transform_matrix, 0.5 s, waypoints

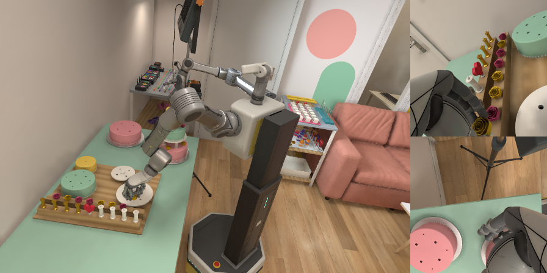R 702 72 341, 7 91 -41, -3 -41 -91, 104, tips 9 -10 133, 25 112 135, 6 113 135, -11 113 131. L 174 656 121, 1 5 -100, -28 -96 -5, 22, tips 15 -30 134, 26 -67 135, 7 -68 135, -11 -44 64. Base. Camera -629 1175 1027, 56 -66 -50, -70 -70 15
right matrix: 0.997 -0.029 0.067 0.702 -0.073 -0.409 0.910 0.072 0.001 -0.912 -0.410 0.341; gripper: 0.104; thumb: 0.009 -0.010 0.133; index: 0.025 0.112 0.135; middle: 0.006 0.113 0.135; ring: -0.011 0.113 0.131
left matrix: 0.961 -0.278 0.007 0.174 -0.278 -0.959 0.048 0.656 -0.007 -0.048 -0.999 0.121; gripper: 0.022; thumb: 0.015 -0.030 0.134; index: 0.026 -0.067 0.135; middle: 0.007 -0.068 0.135; ring: -0.011 -0.044 0.064
base: 0.000 0.000 0.000

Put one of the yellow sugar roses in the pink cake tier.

right matrix: 0.997 -0.029 0.067 0.703 -0.073 -0.410 0.909 0.072 0.001 -0.912 -0.411 0.340
left matrix: 0.909 -0.417 0.017 0.294 -0.418 -0.908 0.040 0.608 -0.001 -0.043 -0.999 0.133; gripper: 0.007; thumb: 0.016 -0.042 0.131; index: 0.025 -0.060 0.133; middle: 0.007 -0.063 0.133; ring: -0.011 -0.046 0.060
